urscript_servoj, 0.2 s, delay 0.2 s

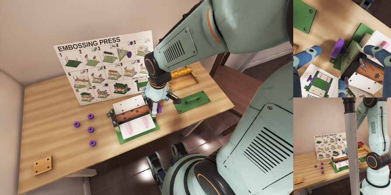R joints -8 -1 136 -2 35 -80, 287 42 103, -1 0 -100, 1 100 0, 94, tips 0 -54 147, 48 28 147, -48 27 146. Torso joints 189. Base. Head -22 60. Camera 39 185 642, 46 -19 -87, -37 -93 0
servoj([-0.1363, -0.0138, 2.3669, -0.0400, 0.6110, -1.3966])
rq_move(87)
set_thumb([0.000, -0.054, 0.147])
set_index([0.048, 0.028, 0.147])
set_middle([-0.048, 0.027, 0.146])
set_torso([0.189])
set_base([0.000, 0.000, 0.0000])
set_head([-0.3831, 1.0481])

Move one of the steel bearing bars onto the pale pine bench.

servoj([-0.1348, 0.0010, 2.3749, -0.0414, 0.5864, -1.3959])
rq_move(131)
set_thumb([0.000, -0.047, 0.147])
set_index([0.041, 0.024, 0.147])
set_middle([-0.040, 0.024, 0.146])
set_head([-0.3824, 1.0458])
